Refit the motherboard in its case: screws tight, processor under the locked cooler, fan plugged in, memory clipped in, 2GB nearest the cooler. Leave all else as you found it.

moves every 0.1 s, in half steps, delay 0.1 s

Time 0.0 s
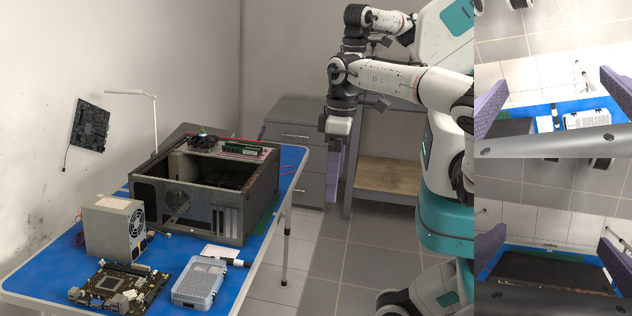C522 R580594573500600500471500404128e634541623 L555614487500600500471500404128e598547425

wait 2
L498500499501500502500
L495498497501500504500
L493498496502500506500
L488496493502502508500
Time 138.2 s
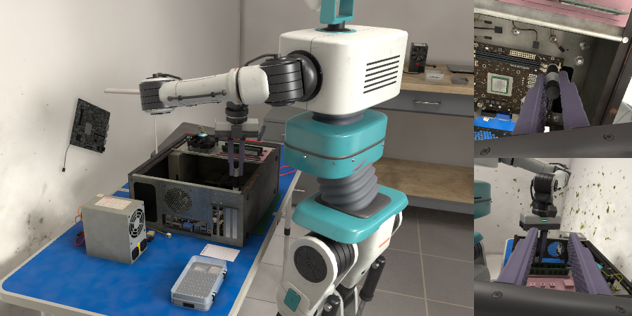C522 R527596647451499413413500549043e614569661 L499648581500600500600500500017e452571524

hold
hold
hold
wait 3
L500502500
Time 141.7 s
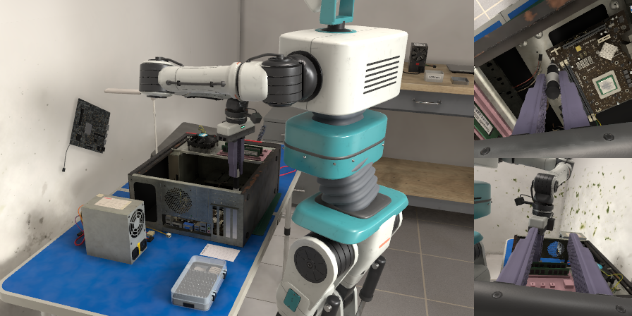C522 R527596647451499413413500549043e614569661 L499648581500600500430500428017e451561526

L500500500500604500500
L500500500500598500500
L500500500500562500500e502486506
hold
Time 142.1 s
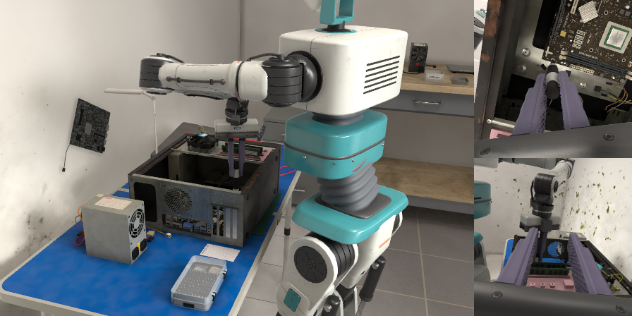C522 R527596647451499413413500549043e614569661 L499648581500600500400500498017e451559527

hold
L500500500
L500500500500500500500
hold
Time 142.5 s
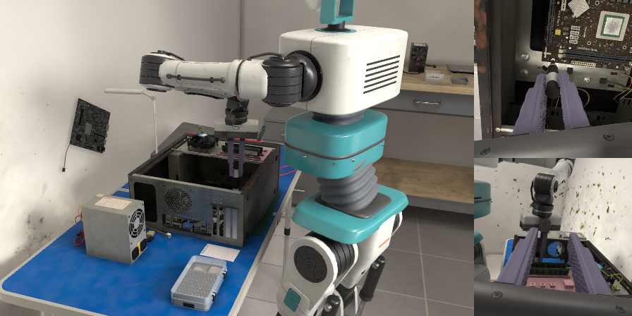C522 R527596647451499413413500549043e614569661 L499648581500600500400500507017e452557528

hold
hold
L500494500
L500490500500492500500
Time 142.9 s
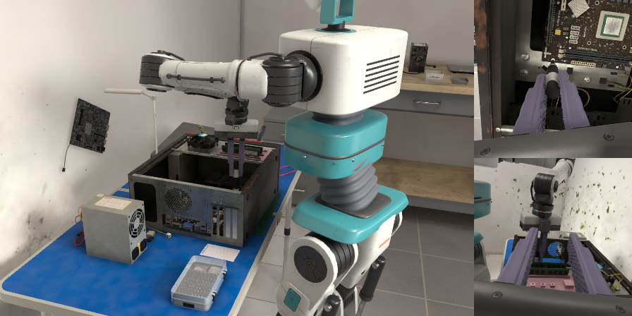C522 R527596647451499413413500549043e614569661 L499648581500600500400500507017e452557528

L500492500500456500500
L500498500500416500500
L500500500500398500500
L499500498500396500500
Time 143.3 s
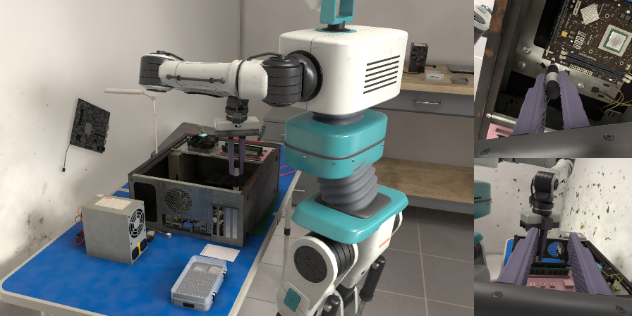C522 R527596647451499413413500549043e614569661 L499647581500600500403500474017e451558527

L500500500500396500500
L500500500500394500500
L499500498500394500500
L500500500500396500500e499504498
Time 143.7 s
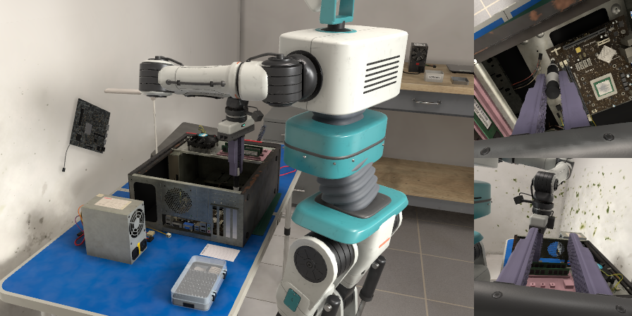C522 R527596647451499413413500549043e614569661 L499647581500600500451500413017e451561526

L500500500500396500500
L502500499500394500500
L501500498500394500500
L500498500500394500500
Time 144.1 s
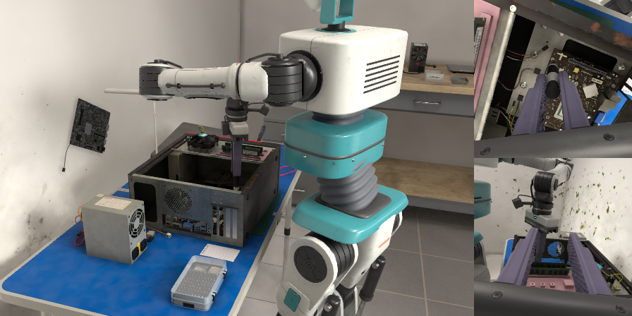C522 R527596647451499413413500549043e614569661 L499647581500600500529500404017e451563525

L500500500500394500500
L500500500500396500500
L500500500500396500500
L500500500500402500500
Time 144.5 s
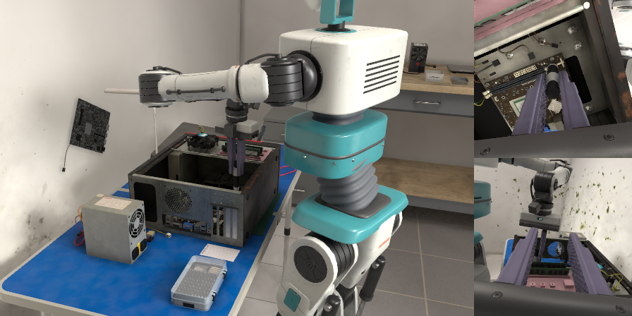C522 R527596647451499413413500549043e614569661 L499647580500600500589500454017e451567524

L500500500500440500500
L500500500500480500500
hold
hold
